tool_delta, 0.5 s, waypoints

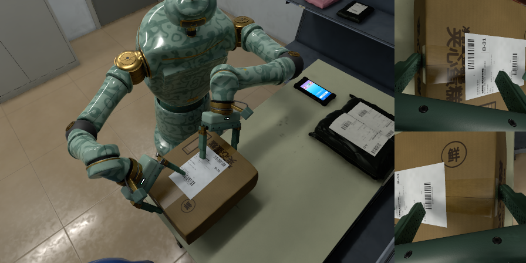R -107 663 283, 61 79 -1, -54 41 -74, 110. L 36 660 406, -8 79 -61, -81 -41 -42, 110. Camera 1569, -4 81 59, 100 4 0

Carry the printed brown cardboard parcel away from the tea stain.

R509486500505500498500 L507507496495501500500
